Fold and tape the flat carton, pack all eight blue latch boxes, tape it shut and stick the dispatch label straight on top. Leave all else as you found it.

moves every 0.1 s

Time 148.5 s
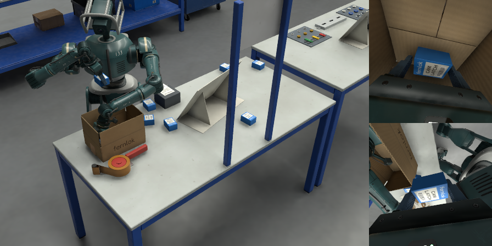C537 R393792740525595518441500581071e314777721 L389858679476595481560500420088e463794732

hold
hold
L500477500
L500453500
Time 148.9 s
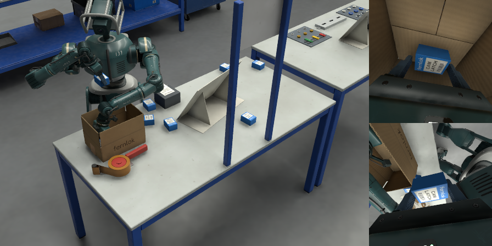C537 R393792739525595519441500581071e314777721 L390852679476595481560500420088e463793732

L500441500
L499443501e502470502
L500444500e499470502
L501444500500499500500e498469503
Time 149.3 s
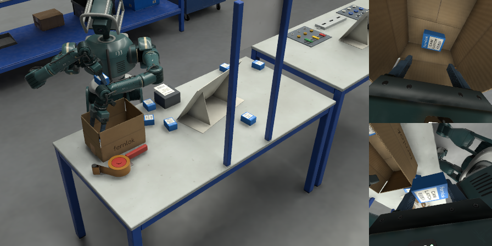C537 R393792740525595518441500581071e314777721 L390827679476595481560500420088e464780733

L504448502500496500500
L509451504500492500511
L518459508500485500500
L527466511500479500500
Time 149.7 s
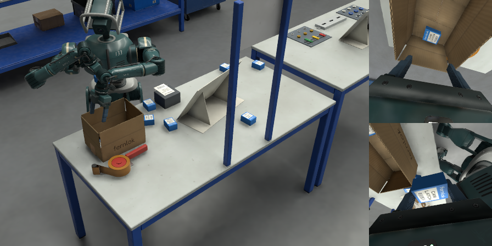C537 R393792739525595519441500581071e314777721 L395808682479595477572500431088e467769735

L534474514500473500500
L539479516501469500500e528479516
L541483517501467500500
L542484517500466499500
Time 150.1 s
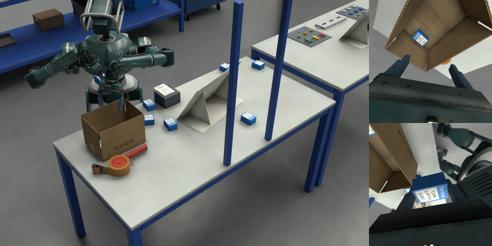C537 R393792740525595519441500581071e314777721 L412799688491595470595500470099e479761742

L542487518500466499500
L541490518501467500500
L542493519501467500500e522489519
L542495519500466500500e521490519
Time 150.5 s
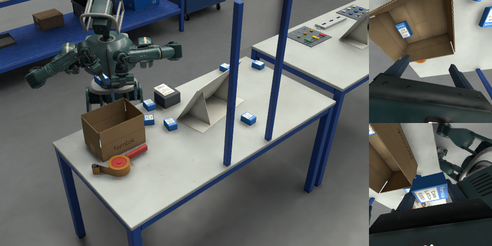C537 R393792739525595519441500581071e314777721 L430795696506595469598500519099e489756749

L542497520500466500500e520493518
R503501498 L542499520500467500500e519495518
R517507485 L541501520501467500500
R532514471 L541503520501466499500
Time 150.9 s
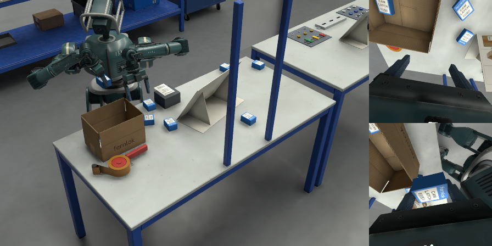C537 R398794735525595519441500581071e316777721 L447794704519595476577500564099e498754757

R540518464 L542508520500466499500
R541519463 L541514520500467500500
R542518463 L541520521500467500500
R542518463499499500500 L540528521500466500500e521513518
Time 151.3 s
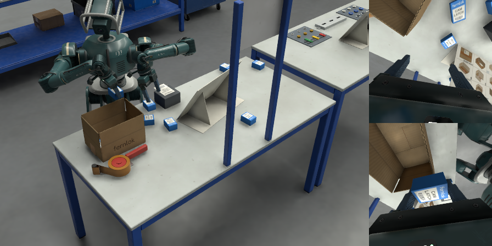C537 R415802720524595519440499580071e331781717 L465802713529595488538500593099e507757764

R541519463 L540536521500466500500e521515519
R538518465 L539542521500467500500
R524511478 L537546521500469500500
R509504492 L536550521500469500500
